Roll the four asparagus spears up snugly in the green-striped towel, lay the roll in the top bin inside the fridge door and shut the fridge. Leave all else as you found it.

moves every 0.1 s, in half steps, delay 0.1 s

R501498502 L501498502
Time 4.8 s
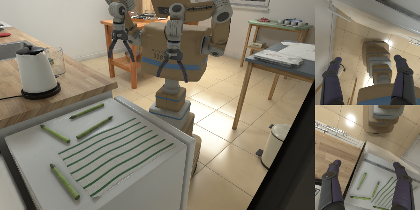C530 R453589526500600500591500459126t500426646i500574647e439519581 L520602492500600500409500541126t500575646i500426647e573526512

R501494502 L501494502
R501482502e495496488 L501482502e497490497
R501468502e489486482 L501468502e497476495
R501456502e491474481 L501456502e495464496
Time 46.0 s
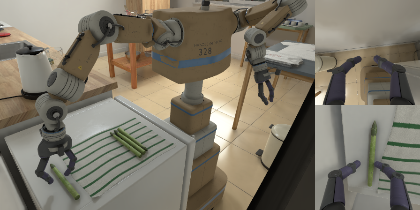C530 R426633363490599490568514572033t500475646i500525646e457532415 L633618466532587461423500436029t500523646i500477647e645517501

hold
hold
hold
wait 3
R502494507
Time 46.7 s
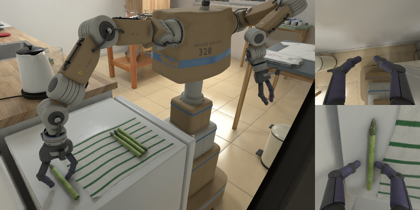C530 R426635363490599490568514572033t500475646i500524646e457534414 L633618466532587461423500436029t500523646i500477647e645517501

hold
R501494504
hold
hold
Rt500504500i500496500
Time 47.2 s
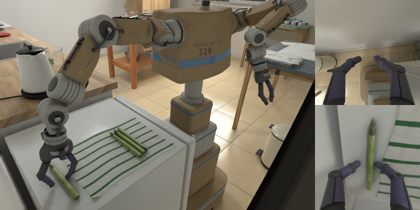C530 R426635363490599490568514572033t500475646i500524646e457533414 L633618466532587461423500436029t500523646i500477647e645517501

hold
Rt500504500i500496500
Rt500504500i500496500
Rt500504500i500496500
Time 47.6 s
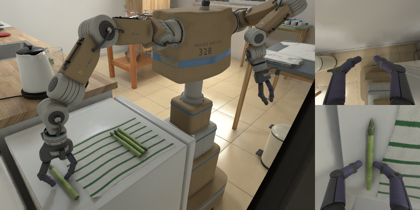C530 R426635363490599490568514572026t500479646i500521646e457533415 L633618466532587461423500436029t500523646i500477647e645517501

Rt500504500i500496500
Rt500504500i500496500
Rt500504500i500496500
Rt500504500i500496500
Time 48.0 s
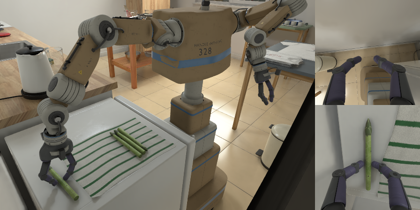C530 R426635363490599490568514572016t500484646i500517646e457533415 L633618466532587461423500436029t500523646i500477647e645517501

Rt500504500i500495500
Rt500499500i500499500
Rt500503499i500495498
Rt500506497i500490496
Rt500509496i500488495
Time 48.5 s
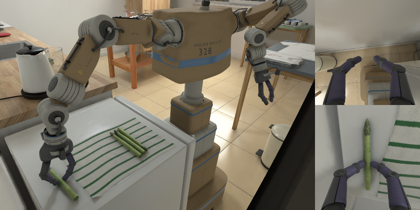C530 R426635363490599490568514572013t500485646i500514647e457533415 L633618466532587461423500436029t500523646i500477647e645517501

R501476504
R503442505t500508497
R511422514
R523428529501500498500
